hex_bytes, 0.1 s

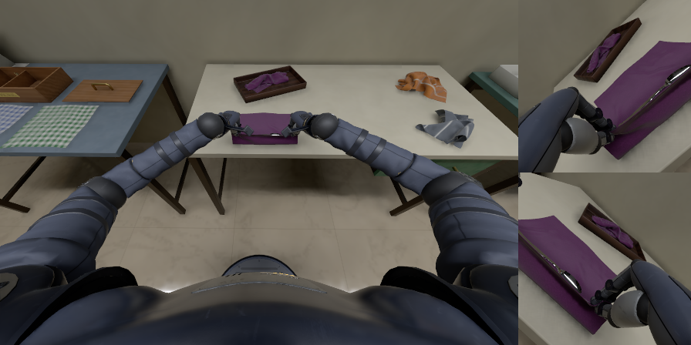R 134 497 507, -5 97 24, -22 -25 94, 0, tips 15 43 124, 27 48 125, 7 51 127, -10 43 56, -22 42 51. L -89 495 508, 5 97 24, -19 25 -95, 0, tips 14 -42 125, 23 -49 125, 5 -51 126, -10 -43 56, -22 -42 51. Base. Head 0 57. Camera 1401, 0 84 54, 100 0 0

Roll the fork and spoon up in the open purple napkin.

7F883C80E8667E0810FFF8008008008008008008008008008008008008008008007F57C181577C7EE806FFF800800800800800800800800800800800800800800800800800800800800
